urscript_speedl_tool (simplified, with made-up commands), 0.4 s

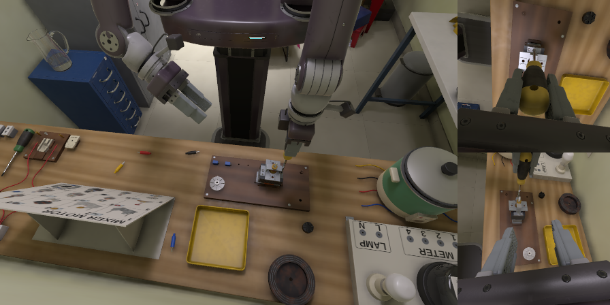R -79 414 355, 70 62 -35, -12 -38 -92, 50. L 140 498 304, 0 100 -1, -17 -1 -99, 33. Base. Camera 738, -3 87 50, 100 4 0

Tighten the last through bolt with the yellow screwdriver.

right: speedl(in_tool([0.000, 0.000, 0.000, 0.00, 0.00, 0.00]), a=5)
right: rq_move(118)
left: speedl(in_tool([0.006, 0.001, 0.000, 0.00, 0.00, 2.04]), a=5)
left: rq_move(255)
set_base([0.000, 0.000, 0.000])
